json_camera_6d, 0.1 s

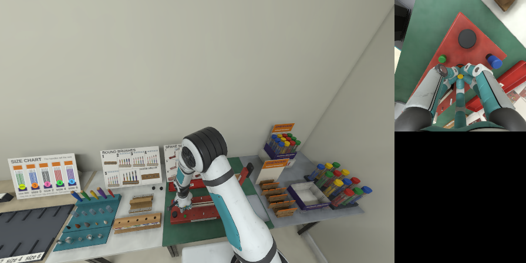R -80 470 830, 0 80 59, 19 -58 79, 10, tips 0 -13 146, 13 -4 146, 8 11 146, -8 11 146, -12 -4 146. Base. Camera 956, 0 -80 -60
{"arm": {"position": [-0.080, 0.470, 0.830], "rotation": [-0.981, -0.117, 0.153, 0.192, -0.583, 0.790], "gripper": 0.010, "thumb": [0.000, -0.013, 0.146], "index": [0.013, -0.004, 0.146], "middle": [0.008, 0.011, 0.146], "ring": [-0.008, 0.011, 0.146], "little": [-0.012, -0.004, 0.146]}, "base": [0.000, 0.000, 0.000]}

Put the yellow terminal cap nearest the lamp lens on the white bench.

{"arm": {"position": [-0.080, 0.460, 0.822], "rotation": [-0.981, -0.117, 0.153, 0.192, -0.582, 0.790], "gripper": 0.000, "thumb": [0.000, -0.002, 0.140], "index": [-0.003, 0.001, 0.136], "middle": [-0.002, -0.003, 0.137], "ring": [0.002, -0.002, 0.137], "little": [0.003, 0.001, 0.136]}, "base": [0.000, 0.000, 0.000]}
